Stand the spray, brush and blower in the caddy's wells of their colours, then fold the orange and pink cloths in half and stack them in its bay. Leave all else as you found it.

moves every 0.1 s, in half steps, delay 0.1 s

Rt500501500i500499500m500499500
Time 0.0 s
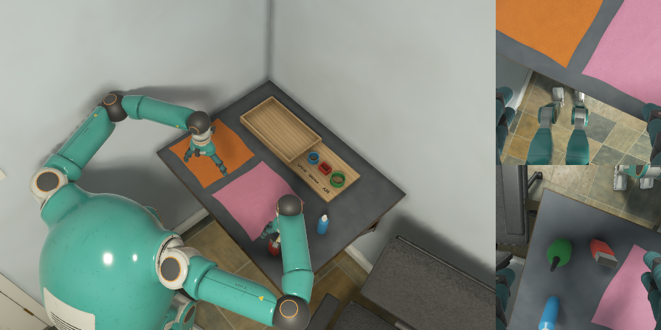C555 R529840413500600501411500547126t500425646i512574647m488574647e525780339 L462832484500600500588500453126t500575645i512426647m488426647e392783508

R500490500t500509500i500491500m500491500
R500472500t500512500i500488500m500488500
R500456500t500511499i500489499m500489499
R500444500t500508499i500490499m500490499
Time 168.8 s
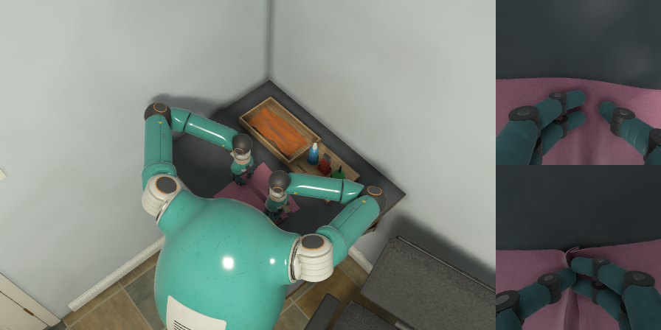C555 R523878457498600499421498439000t500489640i512501641m488500642e596817436 L493878495498600499580502560008t500526644i512501645m488502644e424798510

Rt500509497i500492498m500492497 Lt500488496i500509496m500509496
Ri500492497m500492497 Lt500504504i500492505m500492505
Rt500510496i500491496m500491496 Li500492505
Rt500511496i500491496m500490496 Lt500502503
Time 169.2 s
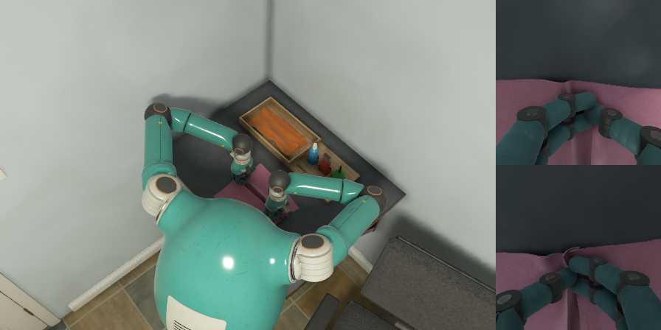C555 R523878457498600499421498439000t500490641i512499643m488498643e596817436 L493878495498600498580503560000t500516642i512507642m488507643e424798510

Ri500491496 Lt500500502
Rt500511495 Lt500498501
Rt500512495i500490496m500489495 Lt500495501i500495501m500496501
Rt500508496i500495497m500495497 L500504498500500500500t500503501i500477501m500481501
R500504500502500498500t500494501i500513502m500513502 L498506498500500498500t500514500i500468499m500476500
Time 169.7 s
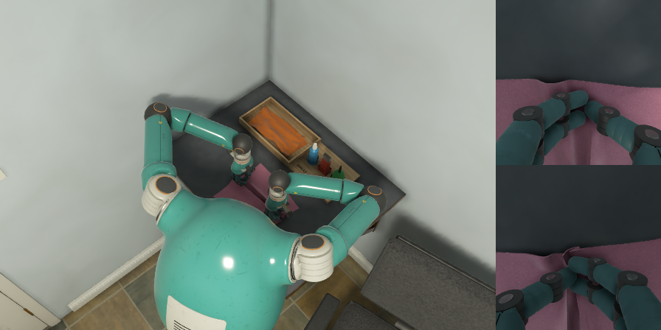C555 R523878457498600499421498439000t500490642i512498644m488497644e596817436 L493877495498600499580502560000t500515645i512501646m488500646e424798510

Rt500479503i500531503m500531503 Lt500527500i500469500m500473500
Rt500474504i500528503m500536503 Lt500529500i500474500m500473500
Rt500480502i500533502m500534501 Lt500526499i500480499m500476499
Rt500486501i500529501m500528500 Lt500518499i500484499m500481499
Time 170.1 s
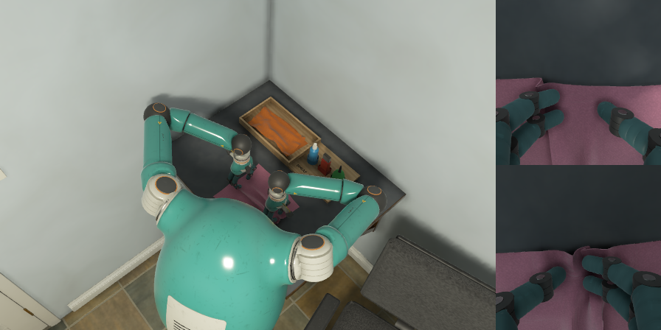C555 R523878457499600500421499439025t500475644i512516645m488517645e596817437 L493878494499600499580501560043t500533645i512471646m488474646e424798510

Rt500488501i500524499m500514500 Lt500512499i500490500
Rt500489501i500517499m500500501 Lt500491501i500506501m500506501
Ri500512499m500499501 Lt500477500i500516500m500517500
Rt500504500i500494501m500496500 Lt500494501i500504501m500504501
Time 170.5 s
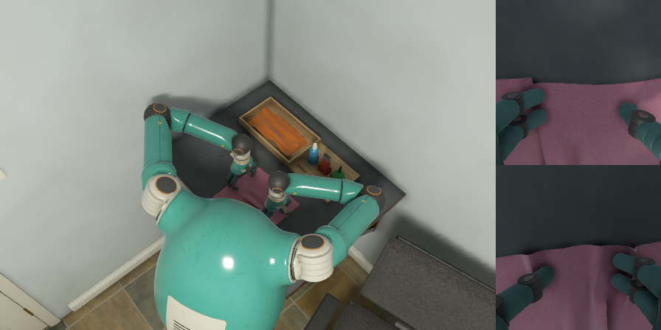C555 R523878457499600500421499439060t500466645i512545645m488541646e596817437 L493878494499600499580502560071t500548644i512459645m488461645e424798510

Rt500515498i500482500m500490499 Lt500495501i500501501
Rt500523495i500475499m500484498 Lt500493500i500504500m500504500
Rt500522494i500480498m500484498 Lt500487498i500510499m500511499
Rt500511497 Lt500489498i500509499m500510499
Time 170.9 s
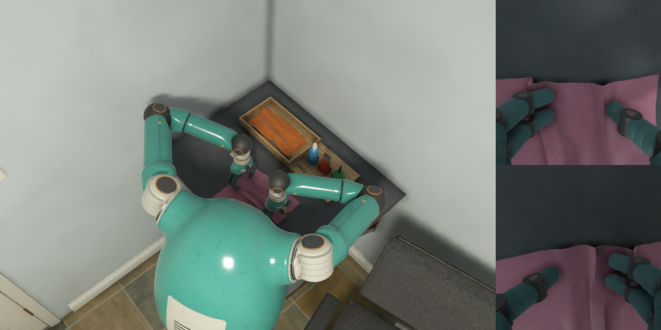C555 R523878457499600500421499439041t500477643i512536646m488533646e596817437 L493878495500600499580501560053t500538645i512467646m488468646e424798510

Rt500503501i500491500m500495500 Lt500492499
Rt500498503i500496501
Rt500497503i500498501m500500501 Lt500499501i500503501m500501501
Lt500500501
Rt500498502i500499501m500501501 Lt500501501
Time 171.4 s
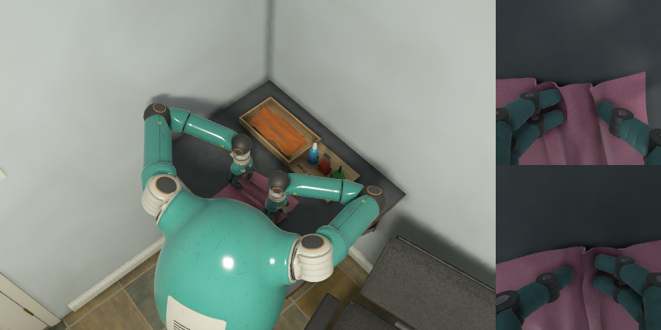C555 R523878457499600500421499439022t500485643i512524645m488523645e596817437 L493878494499600499580501560035t500528644i512474646m488477646e424798510

Rt500498502m500502501
R502500500t500498501i500500501 L500502500i500501500m500499500
R502492500t500494501i500502500m500503500 L500492500t500508501i500493501m500491501
R502486500t500489501i500504500m500504500 L500482500t500517501i500482501m500479501
R500484502t500488501i500505501m500504501 L500476498t500520500i500478500m500476500
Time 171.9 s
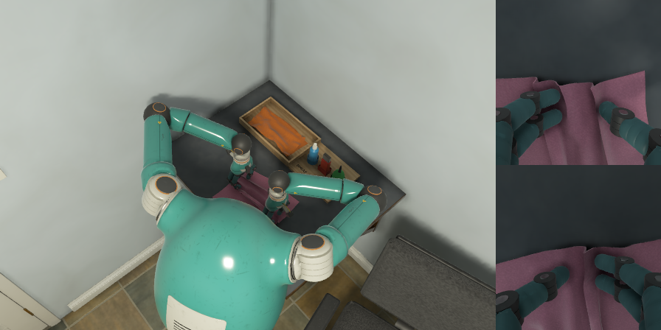C555 R523877457499600500421499439028t500481645i512525646m488525646e596817437 L493876494499600499580502560043t500532646i512471647m488473647e423798510

R500488502i500503501 L501480494500500502500
R499494504m500502500 L502486490
R499498506 L502494486
L500498486
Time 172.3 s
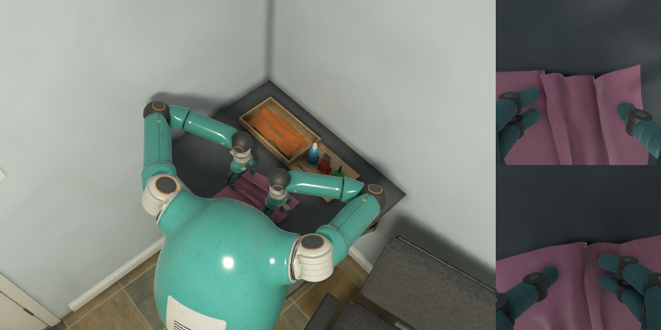C555 R523875458499600500421499439041t500471645i512529647m488529647e596815437 L493873493498600499580502561079t500549645i512452647m488453647e424795510

R498502502 L500500488m500499500
L499504492
R500504500 L501508494
R500506500 L500510498
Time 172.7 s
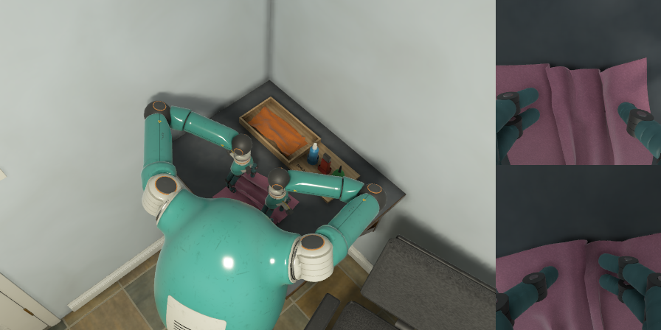C555 R523875458499600500421499439042t500470645i512529647m488529646e596815437 L493873491498600499580502560081t500550645i512452647m488452647e424796511

R500508500 L500514500
R500508500 L500516500
R500510500 L500516500
R500512500 L500516500
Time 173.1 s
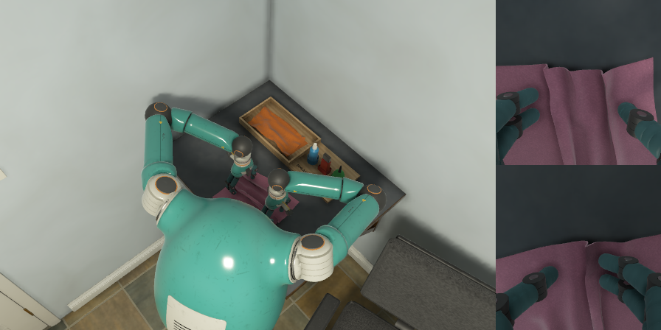C555 R523877458499600500421499439042t500470645i512529647m488529646e596816437 L493876490498600499580502560081t500550645i512452647m488452647e425798511

R500512500 L500516500
hold
Rt500499500
Ri500501500
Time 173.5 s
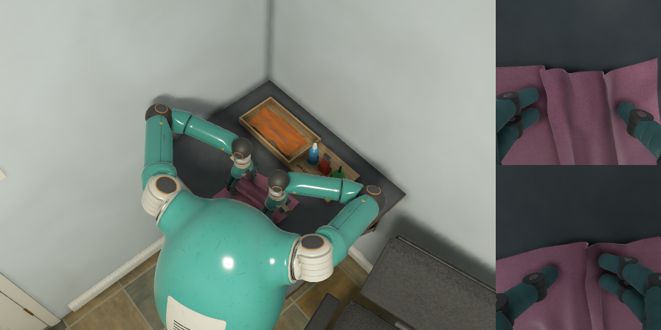C555 R523878458499600500421499439042t500470645i512528647m488529646e596817437 L493878490499600499580502561080t500549645i512452647m488452647e425799510

hold
Lt500508501i500494500m500493500
L502504502t500517500i500485500m500485500
L504506503t500530498i500477500m500477500
L507506505t500529497i500485501m500485501
Rt500499501i500502500 L507506507t500519497i500489500m500489500
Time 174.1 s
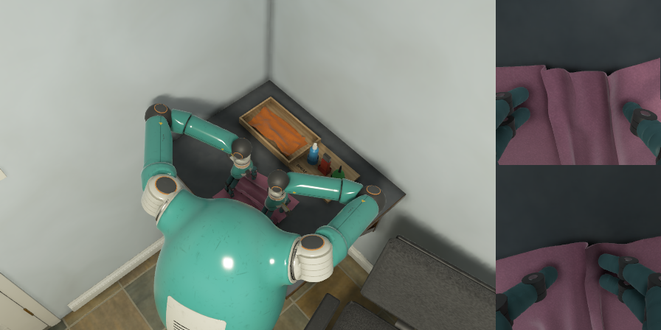C555 R523878458499600500421499439042t500470645i512528646m488529646e596817437 L493877490499600499580501561104t500559647i512437647m488437647e425799510

L505504507t500508498
L505504505t500502499i500496499m500496499
L505504505t500501499
L505504507t500500499m500499500
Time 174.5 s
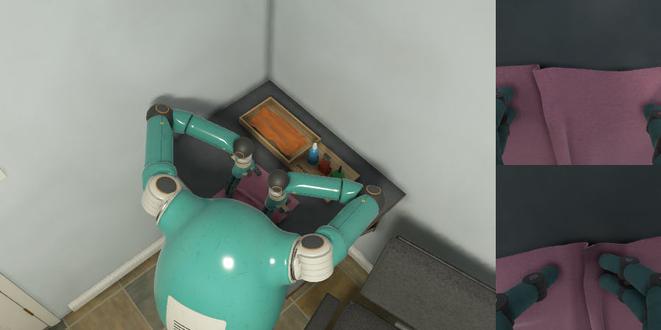C555 R523878458499600500421499439042t500470645i512529646m488529646e596817437 L495878491499600499580502560126t500576645i512426647m488426647e426799511

L505504507t500500501i500501500
L505504507i500501500m500501500
Ri500501501 L505504507t500501500
L507506507t500502499
